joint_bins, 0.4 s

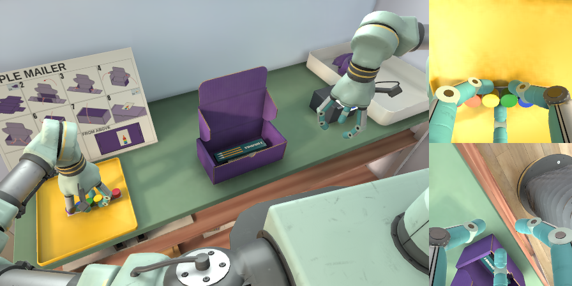R joints 110 49 -97 124 -109 109 90, 393 -211 177, 0 0 -100, -64 77 0, 45, tips 0 -31 147, 26 15 147, -26 15 147. L joints 58 71 -60 104 -137 111 125, 428 442 22, 0 0 -100, -66 75 0, 27, tips 0 20 146, 18 -9 145, -21 -12 146. Torso joints 318. Base. Camera -33 234 665, 67 -18 -73, -26 -97 0

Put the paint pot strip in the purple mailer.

128 128 128 128 128 128 128 81 128 128 128 128 128 128 128 128 128 141 129 127 131 127 144 122 21 128 128 128 128 128 128 128 128 128 128 128 128 128
